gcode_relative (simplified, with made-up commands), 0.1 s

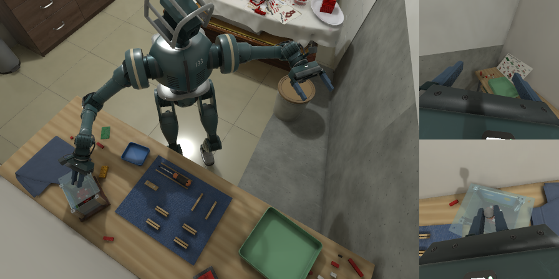R 442 -575 179, 56 -44 -71, -62 -78 -1, 21. L 441 451 523, 98 16 -13, 16 -99 1, 110. Base. Camera 965 -102 1308, -47 12 -88, 23 97 1

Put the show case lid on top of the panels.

T1 G91 G1 X4.0 Y-3.3 Z-5.1 A0.0 B0.0 C0.0 S0.0
